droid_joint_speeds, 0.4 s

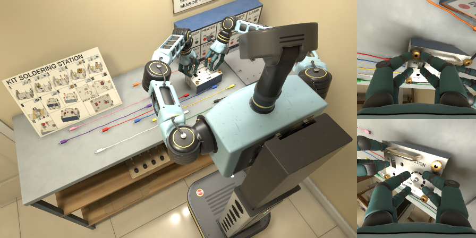R joints 74 39 -78 73 107 -80 103, 530 -141 93, -14 48 -87, 25 -83 -50, 23, tips 19 -19 131, 19 19 131, -19 19 131, -19 -19 131. L joints 93 0 -108 50 -67 76 -26, 547 -28 93, -7 -14 -99, 31 -94 11, 14, tips 19 15 131, 19 -16 131, -19 -14 131, -19 15 131. Torso joints 668. Base. Camera -211 353 963, 51 -20 -84, -43 -90 -5

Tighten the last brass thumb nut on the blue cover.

[0.00, 0.00, 0.00, 0.00, 0.00, 0.00, 0.00, 0.62, 0.000, 0.000, 0.000, 0.000, 0.003, -0.001, 0.000, 0.000, 0.000, 0.000, 0.000, 0.000, 0.00, 0.00, -0.01, -0.01, 0.03, -0.03, 0.45, 0.86, -0.001, 0.007, 0.000, 0.000, -0.005, 0.000, 0.000, 0.015, 0.000, 0.000, -0.012, 0.000, 0.000, 0.000, 0.000, 0.000]
